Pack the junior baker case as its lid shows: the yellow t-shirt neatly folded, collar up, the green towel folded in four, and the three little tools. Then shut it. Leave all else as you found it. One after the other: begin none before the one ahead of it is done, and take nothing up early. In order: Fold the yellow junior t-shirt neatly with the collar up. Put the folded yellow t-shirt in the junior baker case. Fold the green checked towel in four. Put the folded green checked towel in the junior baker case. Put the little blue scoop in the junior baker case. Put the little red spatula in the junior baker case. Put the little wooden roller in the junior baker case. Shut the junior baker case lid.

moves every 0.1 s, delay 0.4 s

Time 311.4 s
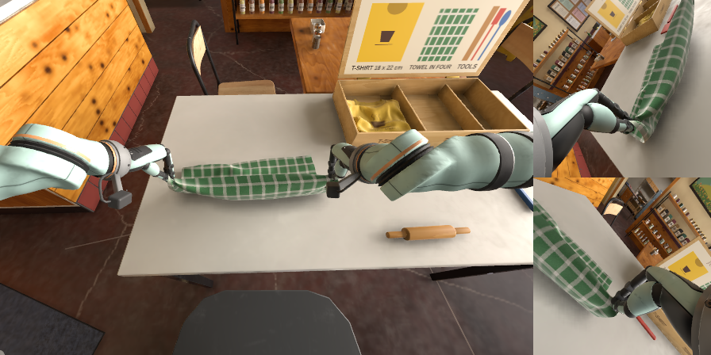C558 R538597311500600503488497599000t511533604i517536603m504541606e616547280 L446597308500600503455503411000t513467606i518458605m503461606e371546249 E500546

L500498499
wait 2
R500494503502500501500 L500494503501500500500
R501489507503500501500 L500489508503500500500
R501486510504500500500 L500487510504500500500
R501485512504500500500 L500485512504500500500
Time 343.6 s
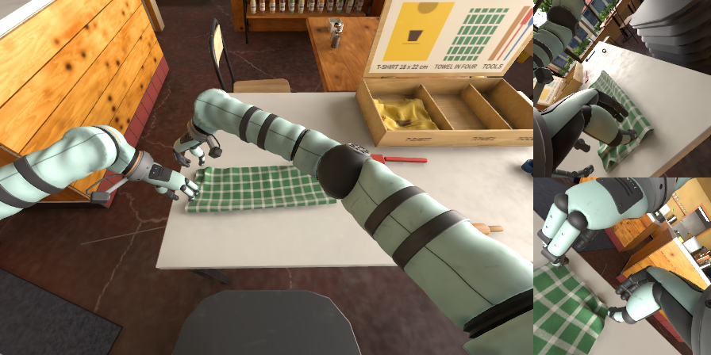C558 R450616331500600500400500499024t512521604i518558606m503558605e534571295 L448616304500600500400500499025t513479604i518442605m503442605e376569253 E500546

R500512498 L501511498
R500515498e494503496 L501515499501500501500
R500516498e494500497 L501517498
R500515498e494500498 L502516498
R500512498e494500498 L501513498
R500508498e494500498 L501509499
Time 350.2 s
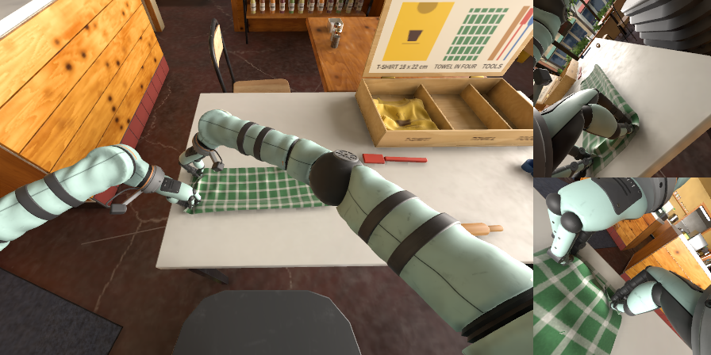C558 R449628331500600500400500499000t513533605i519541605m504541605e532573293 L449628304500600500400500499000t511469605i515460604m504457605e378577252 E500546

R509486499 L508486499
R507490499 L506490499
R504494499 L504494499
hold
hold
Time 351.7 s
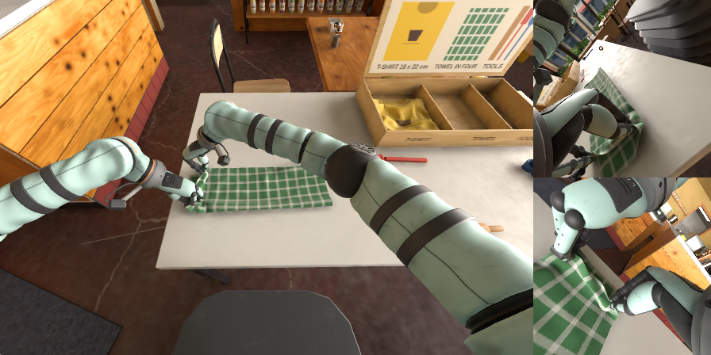C558 R452623331500600500400500498000t513533605i519541605m504541605e537572295 L452623304500600500400500499000t511469605i515460604m504457605e378575254 E500546

hold
hold
Rt501514495i498493497m500497498
Rt500503498i499503500m500505499
Rt500492499i500513500m500513500
Rt500487500i500516500m500516501
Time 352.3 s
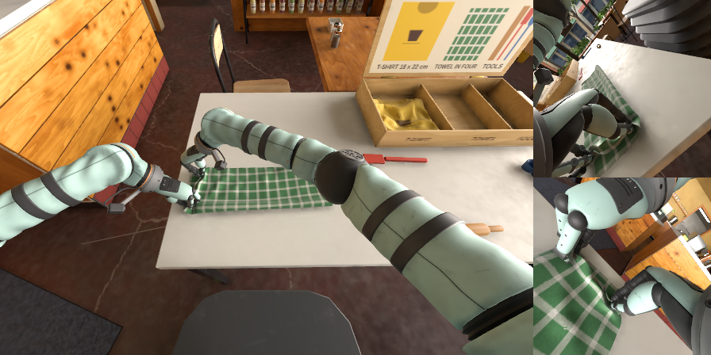C558 R450627330499600500400499498000t513533605i519541605m504541605e534573293 L449627304500600500400500499000t511469605i515460604m504457605e378576252 E500546

Rt500486500i500515499m500513500
Rt500492500i500508500m500507500
Rt500497500
hold
Ri500499500
hold
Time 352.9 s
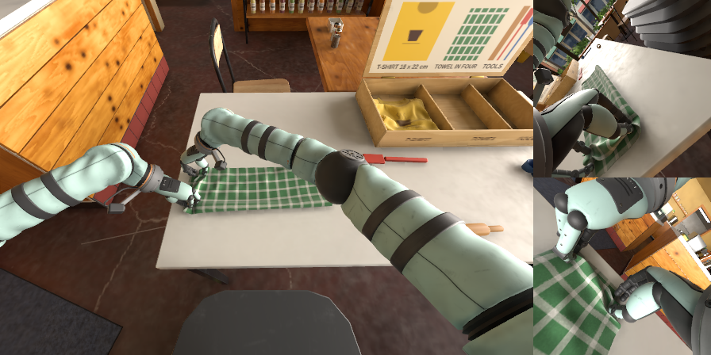C558 R450627331499600500400499498021t513523604i518556605m503556606e534573293 L449627304500600500400500499000t511469605i515460604m504457605e378576252 E500546

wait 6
R500497498
R499497497500501499500
R498498495
R498499494
R499501495
R500502496
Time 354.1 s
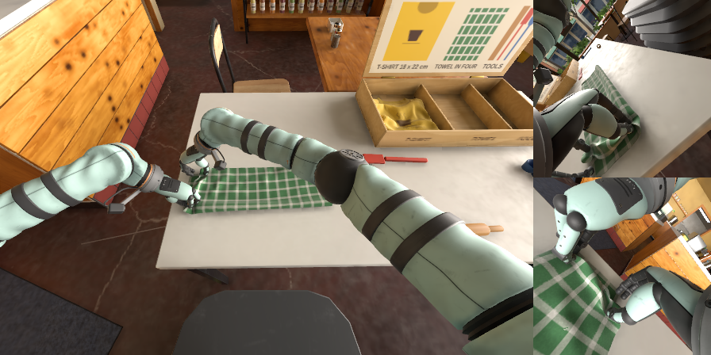C558 R450627330500600500400500498026t513520604i518559605m503559605e534573293 L449627304500600500400500499000t511469605i515460604m504457605e378576252 E500546

hold
R501499498
hold
hold
hold
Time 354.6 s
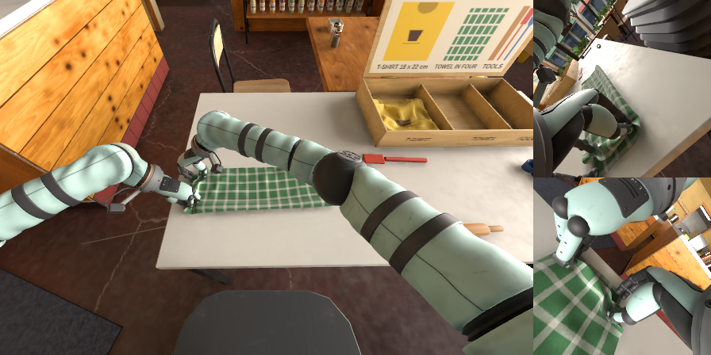C558 R448628329500600500400500499026t513520604i518559605m503559605e533574293 L449627304500600500400500499000t511469605i515460604m504457605e378576252 E500546

R501499499
R501500499
R501501498
R501501498t500501500
hold
R501501499
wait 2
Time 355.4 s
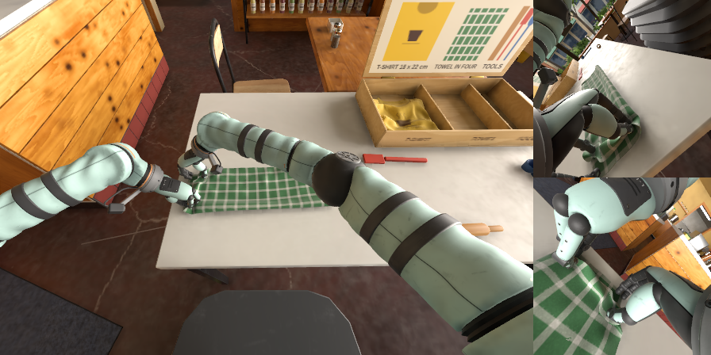C558 R448628329500600500400500499027t512520604i518559605m503559605e532574293 L449627304500600500400500499000t511469605i515460604m504457605e378576252 E500546

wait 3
Rt500505500i500495500m500495500
hold
Ri500495500m500495500
R501500499t500505500i500495500m500495500
Ri500495500m500495500
R501501498t500505500i500495500m500495500
Rt500505500i500495500m500494500
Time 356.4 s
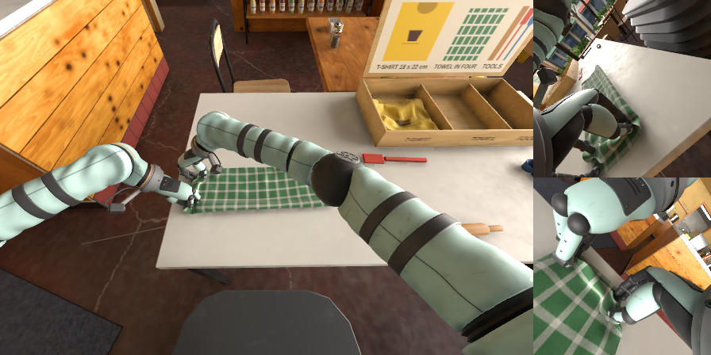C558 R448628329501600500400501499022t512521605i518555605m503555605e532574293 L449627304500600500400500499000t511469605i515460604m504457605e378576253 E500546

Rt501506500i500495500m500495500
R501500499t501506500i500494500m500494500
R501501499t501507500i500494500m500494500
Rt500507499i500493498m500494499
Rt500504499i500497499m500498499
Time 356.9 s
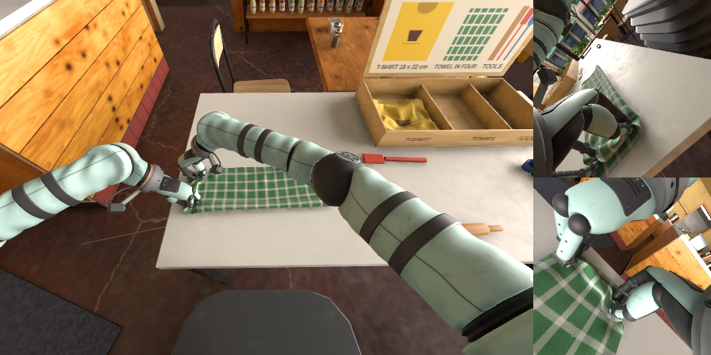C558 R448628329501600500400501499010t512526605i518548606m503548606e532574293 L449627304500600500400500499000t511469605i515460604m504457605e378576253 E500546

Rt501510497i499495498m500497498
R501501499t502516495i499493497m501495498
Rt502518494i499491496m501494498
Rt502518494
Rm500494497
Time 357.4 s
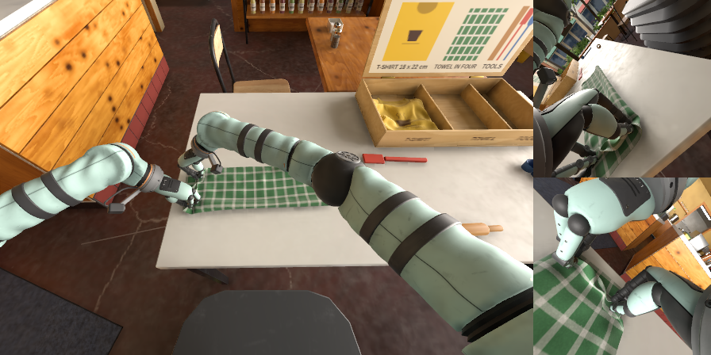C558 R448628329501600500400501499000t512529605i518540605m503541606e532574293 L449627304500600500400500499000t511469605i515460604m504457605e378576253 E500546

hold
Rt502517494
hold
hold
R501501498m501493497
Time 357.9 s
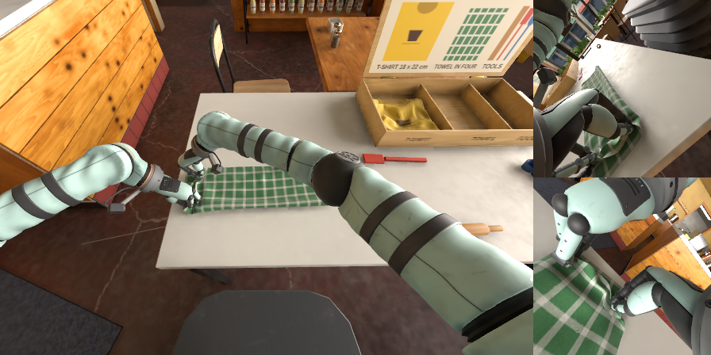C558 R448628329500600500400500499000t512532605i518535603m503541606e532574293 L449627304500600500400500499000t511469605i515460604m504457605e378576253 E500546

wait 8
R503498499 L502496500
R505494499 L504493500
R508489499 L507489499
R510485499m501492496 L509486499
R511483499 L509485499
R510483499 L509486499
R507487500 L507489499
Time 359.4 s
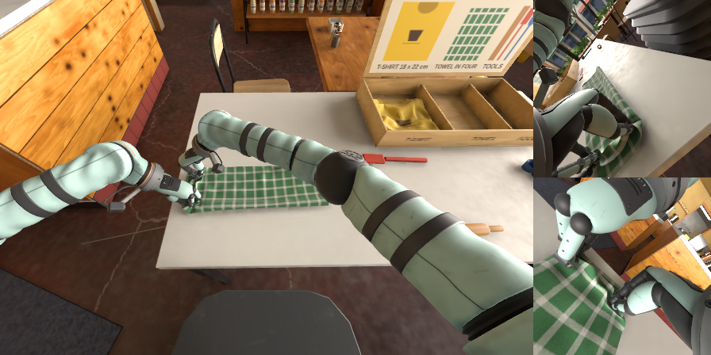C558 R450627329501600500400501499000t511534605i519536603m503542607e534574293 L450625304500600500400500499000t511469605i515460604m504457605e378575253 E500546

R505491500 L505492499
R504494499 L503495499
hold
hold
hold
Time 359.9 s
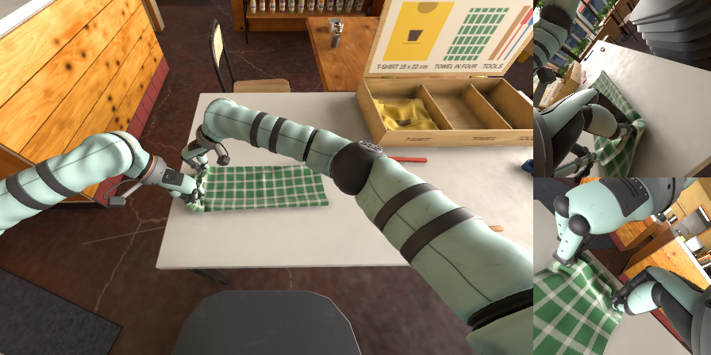C558 R454619329500600500400500499000t511534605i519536603m503542607e541571297 L454619304500600500400500499000t511469605i515460604m504457605e378573256 E500546

R498501498 L498501499
R495503499 L495504499
R492506499 L492507499
R490508499501500501500 L489510499499500500500
R490510499 L488511499
R492510500 L490511498
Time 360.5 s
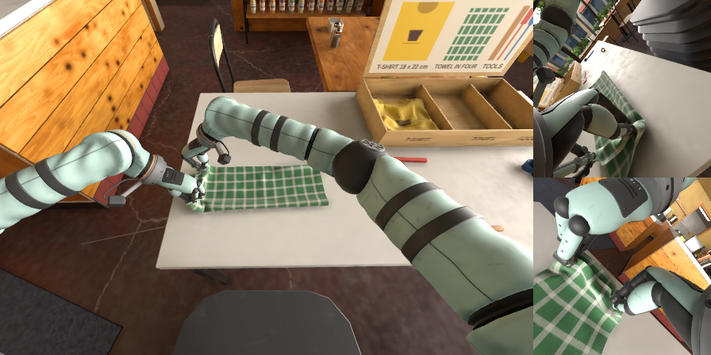C558 R454619329500600500400500499000t511534605i519536603m503542607e541571297 L454618304500600500400500499000t511469605i515460604m504457605e378572256 E500546

R494508499 L492509498
R496505499e489497496 L495506499
R499502499 L498502499
hold
hold
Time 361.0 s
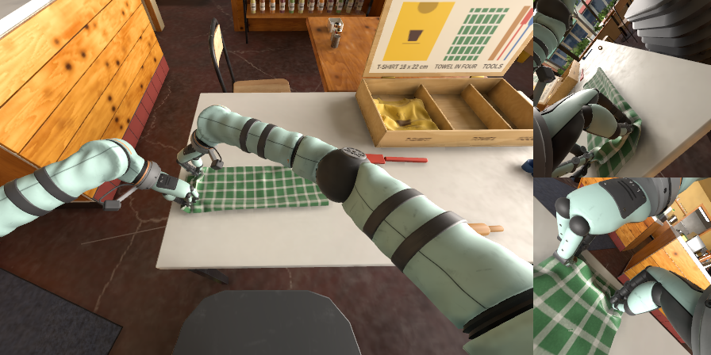C558 R449625330500600500400500499000t511534605i519536603m503542607e534573294 L448625304500600499400500499000t511469605i515460604m504457605e377574252 E500546

hold
B500505500
B500517500
B500530500
B500537500
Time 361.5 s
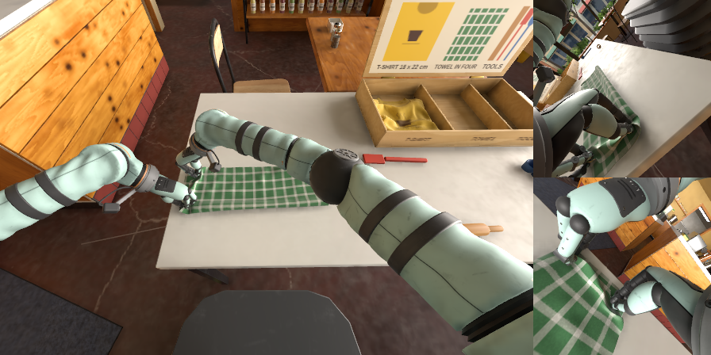C558 R447627330500600500400500499000t511534605i519536603m503542607e531572293 L447627304500600499400500499000t511469605i515460604m504457605e377574251 E500546

B500533500
B500519500
hold
hold
hold
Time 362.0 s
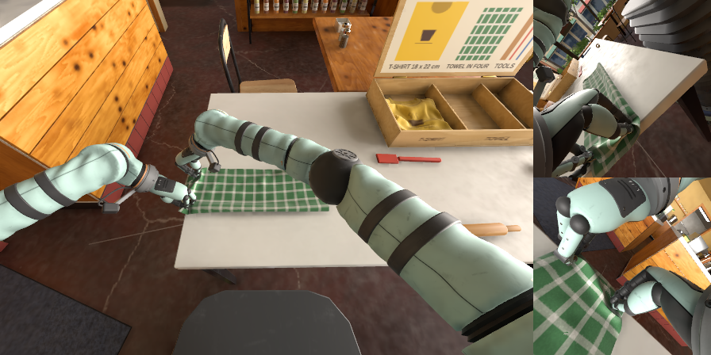C558 R447627330500600500400500499000t511534605i519536603m503542607e533572293 L447627304500600499400500499000t511469605i515460604m504457605e379574251 E500546

hold
hold
hold
hold
hold
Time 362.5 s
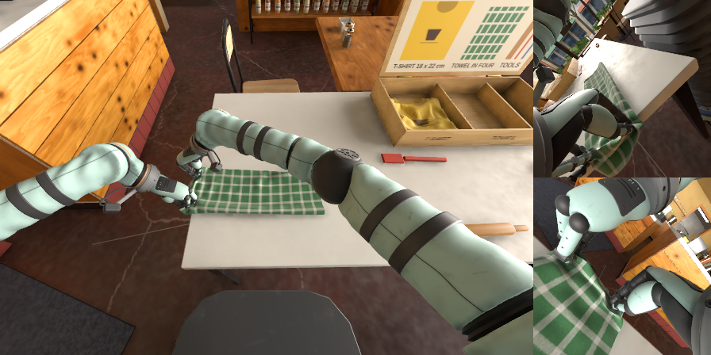C558 R447627330499600500400499499000t511534605i519536603m503542607e530572293 L446626304500600499400500499000t511469605i515460604m504457605e375574251 E500546

hold
hold
hold
R499499499500501500500 L500499499500500498500
R498499499500502500500 L499500499500500496500
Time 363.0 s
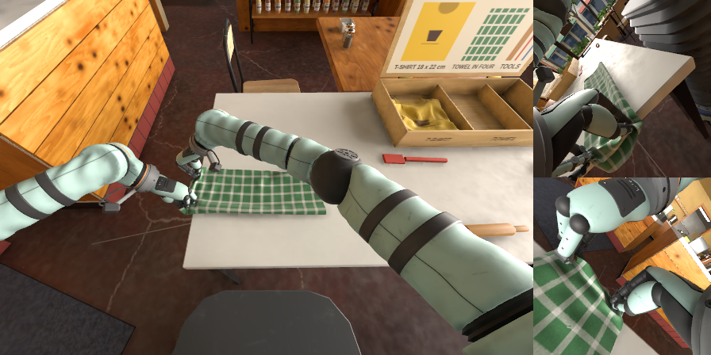C558 R447627330499600500400499499000t511534605i519536603m503542607e531572293 L447627304500600499400500499000t511469605i515460604m504457605e377574251 E500546

R497500499500503500500e493495498 L498501499501500493500
R496501500500504500500e491494498 L498501499501500492500
R496500500500503500500e491495497 L498501499500500493500
R497499499500502500500e492496497 L499501500500500494500
L500500499
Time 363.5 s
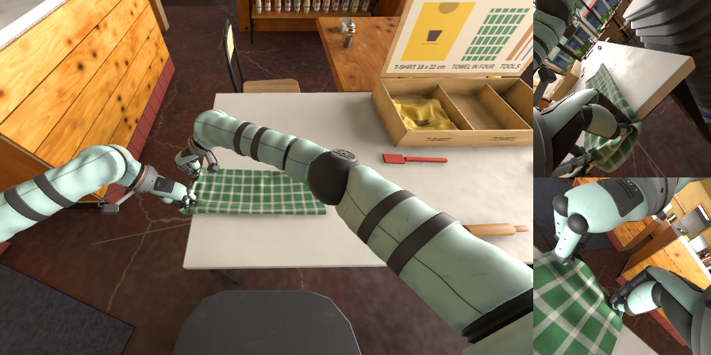C558 R446627330500600500400500501000t511534605i519536603m503542607e530572292 L446627304505600499400505499000t511469605i515460604m504457605e377575250 E500546

R502498499501501500500
L501498499
R502498499500500500500
R501498498
hold
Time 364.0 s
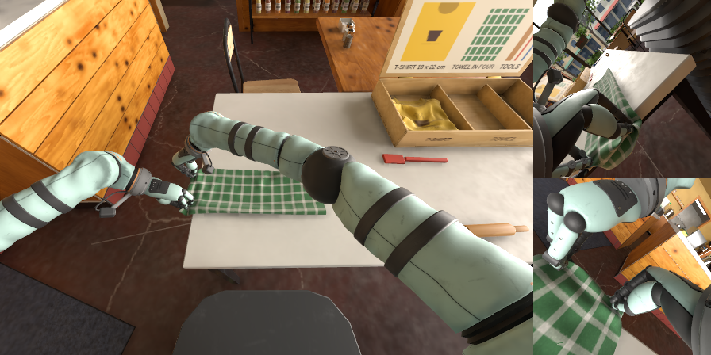C558 R444628330500600500400500506000t511534605i519536603m503542607e527569292 L446628304515599500401515499000t511469605i515460604m504457605e377578246 E500546

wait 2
Rt502509496i498498499m501497497 Lt502489496i502503499m500501499
Rt502498499i500509502m500507499 Lt502500499i502494501m500494500
Rt501490500i500518503m500513500 Lt501507500i502484502m500489500
Rt501488500i500516501m500512499 Lt501509500i502485501m500488500
Ri499511500m500509499 Li501488500m500493500
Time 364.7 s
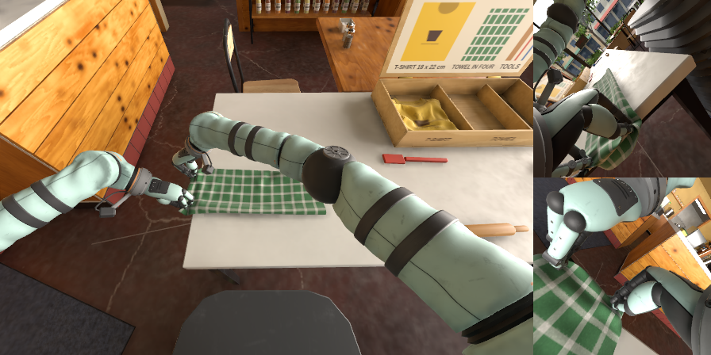C558 R444628330500600500400500506000t511534605i519536603m503542607e528569292 L446628304515599500401515499000t511469605i515460604m504457605e376578246 E500546

Rt500496500m500503499 Lt500504500i501496499
hold
Ri500501500
hold
hold
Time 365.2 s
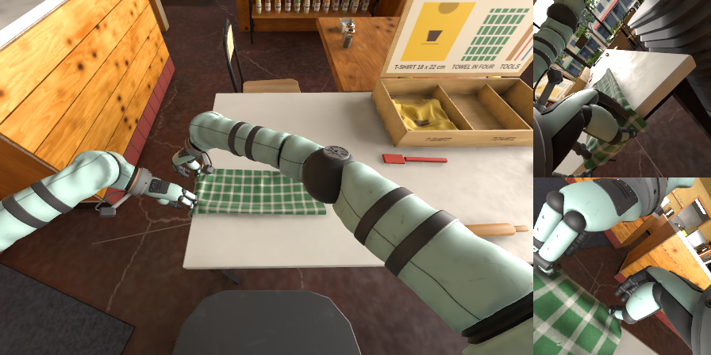C558 R444628330500600500400500506019t512523604i518554605m503555605e528569292 L446628304515599500401515499020t512477605i518444606m504445605e376578246 E500546

hold
hold
hold
hold
R502492498t500494500i500506500m500506500 L500494499t500505500i500495500m500495500
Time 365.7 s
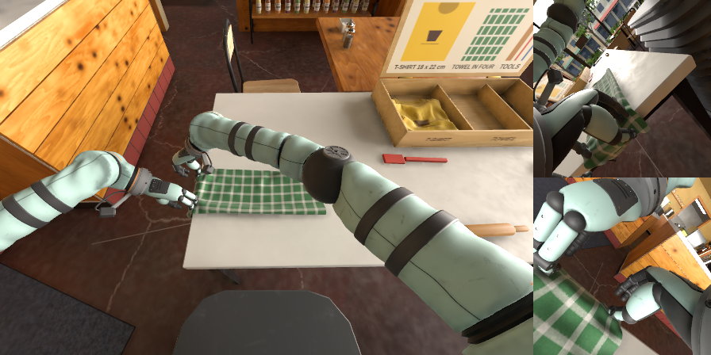C558 R444628330500600500400500506020t513523604i518555605m503556605e528569292 L446628304515599500401515499020t512477605i518444605m504445605e376578246 E500546

R502486498t500488500i500512500m500512500 L499490498t500510500i500490500m500489500
R501484497t500484500i500516500m500515500e502488505 L499489498t500515500i500485500m500485500
R501483497t500485500i500515500m500515500 L499489498t500516500i500485500m500484500
R502483497500501500500 L499488498
R503484496500503500500 L499487498
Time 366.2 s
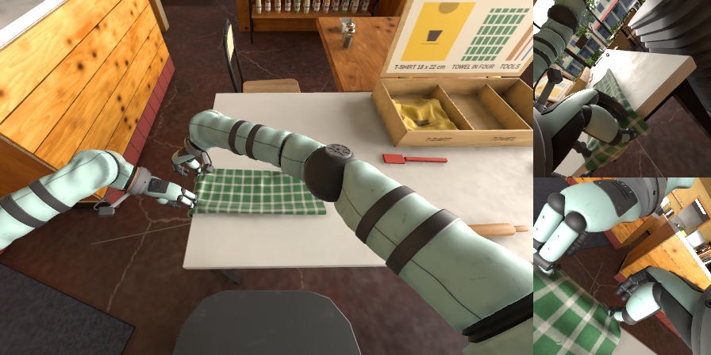C558 R444626330500600500400500506026t512520604i518559605m503559605e528569292 L445627304515599500401515499025t512479605i518442605m504442605e376577246 E500546

R506484496500505500500 L500487499501497500500
R509483496500506500500 L501487499501495501500
R515482495500507500500 L501487499500493501500
R521481494499508500500 L501485499500492501500
R528482493499508500500 L502484499500492501500
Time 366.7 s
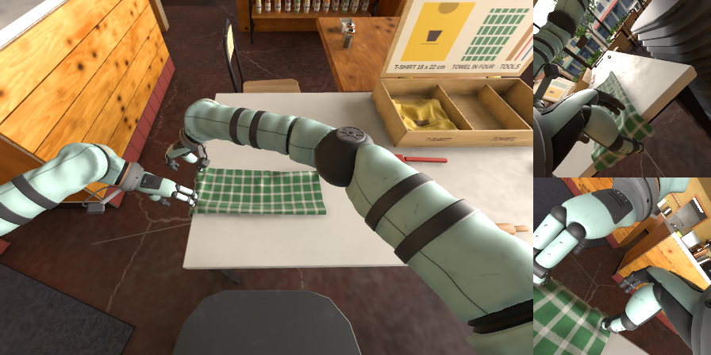C558 R445618329500600501400500509059t512504604i518576605m503576605e532563296 L444621303515599501401515498059t512497605i518425605m504424605e375573246 E500546

R534481493500509500500 L502484499501491501500
R540482492500510500500 L502483500501491501500
R544483491499510500500 L503483500500490501500
R546485491499511500500 L504483500500489501500
R546487492499512500500 L504483500501490501500
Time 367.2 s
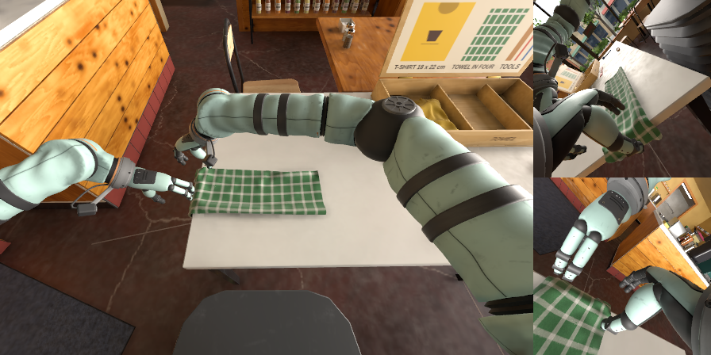C558 R456609327500600501403500524060t512503604i518576605m503576605e546554302 L445614303513599503402513484060t512497605i518425605m504424605e372567244 E500546

R543489492500513500500 L504484500501490501500
R540491492501513500500 L505485501501489502500
R538492493501514500500 L506486501501489502500
R537493493501515500500 L506487502500490501500
R535494493502514500500 L507489502500491501500
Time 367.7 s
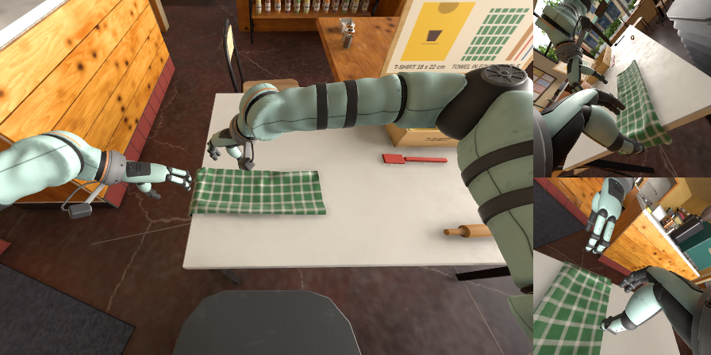C558 R479601323499600501410499544060t512503604i518576605m503576605e571544303 L445605304509599506407511465060t512497605i518425605m504424605e370559242 E500546

R533494494502513499500 L508491502501491501500
R531495495502513499500 L508492502501492501500
R529496496502512500500 L508493502500492501500
R526496496501510500500 L508495501500493501500
R524497496501509500500 L507496502501494501500
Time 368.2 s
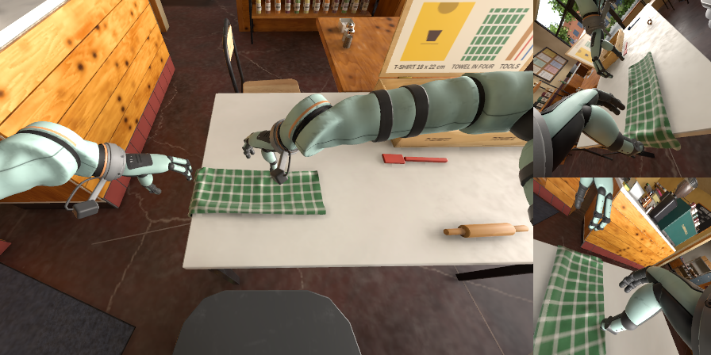C558 R499598320498600505425496566060t512503604i518576605m503576605e589540298 L448599306505600508415509448060t512497605i518425605m504424605e370553244 E500546

R521498496501508500500 L507496502501494501500
R519498496501507500500 L507497501500495501500
R517498497501507500500 L506497502500496501500
R515498497501506500500 L506497502501496500500
R513498497501505500500 L505498501501496500500
